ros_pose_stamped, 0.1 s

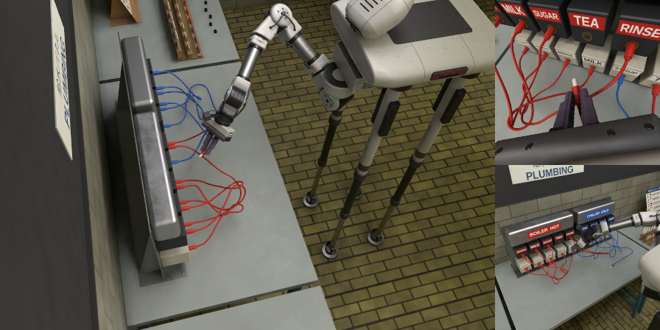R 776 96 216, 57 35 -74, 53 -84 1, 12. Base. Camera 936 1148 1640, -17 -55 -82, -97 25 3
pose: {position: {x: 0.7763, y: 0.0964, z: 0.2163}, orientation: {x: -0.896, y: -0.262, z: -0.347, w: 0.093}}
gripper: {position: 0.0119}
base: {forward: 0.0000, left: 0.0000, turn_left: 0.000}

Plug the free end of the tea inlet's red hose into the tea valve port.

pose: {position: {x: 0.8029, y: 0.1163, z: 0.2218}, orientation: {x: -0.921, y: -0.134, z: -0.362, w: 0.044}}
gripper: {position: 0.0003}
